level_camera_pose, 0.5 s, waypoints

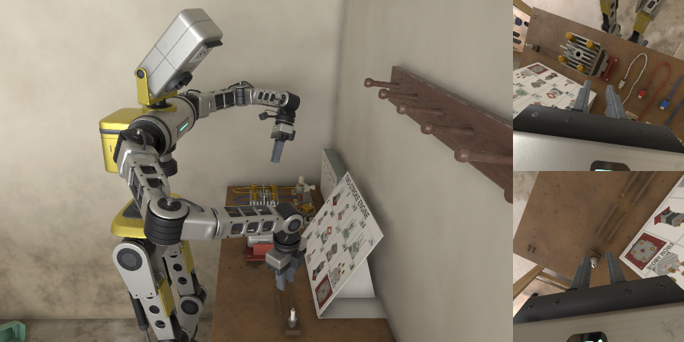R 81 699 933, 2 99 16, 66 -13 74, 28. L 70 541 1414, -23 89 -39, -21 35 91, 28. Base. Camera 830, 0 38 92, 100 -1 0
R520675483502599516566487574028 L518635604477589461479535591028 B500500500

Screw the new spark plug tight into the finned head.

R525680474500600500549500587028 L528641615466573441426518565028
